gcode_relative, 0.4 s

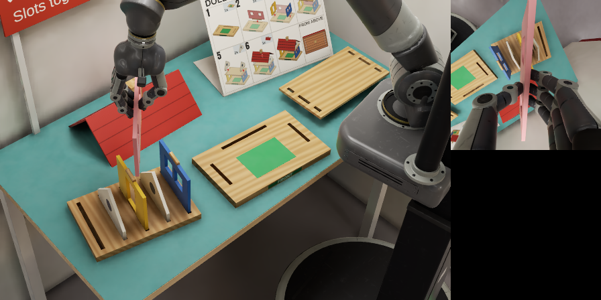R 555 411 343, 9 8 -99, 75 65 12, 3, tips 0 -15 175, 30 11 178, 0 11 178, -30 11 178. Camera -325 1272 1443, 41 -57 -72, -79 -61 3

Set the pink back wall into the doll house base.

G91 G1 X-20.8 Y-93.0 Z-18.4 A-0.2 B-0.2 C-14.9 S0.0
